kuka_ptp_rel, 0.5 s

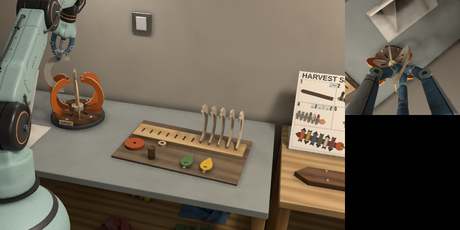R joints -11 47 46 16 82 -17, 630 191 281, -6 29 -96, 91 41 7, 0, tips 0 -11 146, 4 5 145, -5 5 144. Torso joints 307. Base. Camera -773 -614 831, 87 21 -45, 25 -97 3

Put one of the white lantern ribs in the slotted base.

PTP_REL {A1 -2.35, A2 6.78, A3 -3.96, A4 -5.40, A5 0.06, A6 -2.16}
GRIP(37.0)
